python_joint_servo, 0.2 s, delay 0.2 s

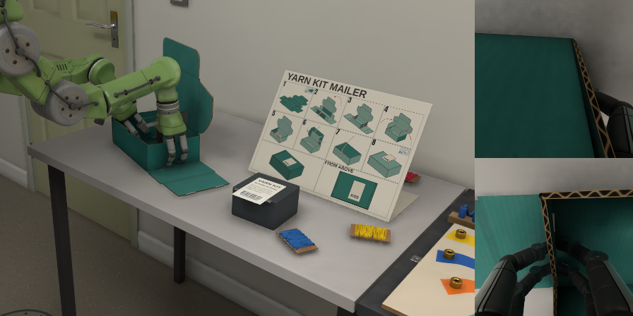R joints -14 10 16 72 142 114 68, 532 -92 19, 10 1 -99, 3 100 1, 0, tips 18 -6 145, 18 8 146, -18 7 143, -18 -6 143. L joints -9 -15 33 76 155 77 78, 538 136 12, 48 -2 -88, 1 100 -2, 27, tips 18 21 131, 18 -22 131, -18 -21 130, -18 33 146. Torso joints 772. Base. Camera -149 -1330 642, 54 74 -40, 82 -57 5
right.servo_j([-0.239, 0.177, 0.285, 1.254, 2.472, 1.981, 1.186])
right.gripper.move(0.000)
right.move_thumb(0.018, -0.006, 0.145)
right.move_index(0.018, 0.008, 0.146)
right.move_middle(-0.018, 0.007, 0.143)
right.move_ring(-0.018, -0.006, 0.143)
left.servo_j([-0.160, -0.270, 0.573, 1.331, 2.704, 1.347, 1.362])
left.gripper.move(0.027)
left.move_thumb(0.018, 0.021, 0.131)
left.move_index(0.018, -0.022, 0.131)
left.move_middle(-0.018, -0.021, 0.130)
left.move_ring(-0.018, 0.033, 0.146)
torso.move(0.772)
base.move(0.000, 0.000, 0.000)

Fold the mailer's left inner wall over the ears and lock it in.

right.servo_j([-0.239, 0.182, 0.264, 1.233, 2.483, 1.949, 1.202])
right.move_thumb(0.018, 0.006, 0.139)
right.move_index(0.018, -0.001, 0.144)
right.move_middle(-0.018, -0.005, 0.139)
right.move_ring(-0.018, 0.005, 0.139)
left.servo_j([-0.133, -0.301, 0.583, 1.372, 2.756, 1.332, 1.324])
left.gripper.move(0.026)
left.move_thumb(0.018, 0.020, 0.131)
left.move_ring(-0.018, 0.032, 0.146)
torso.move(0.770)
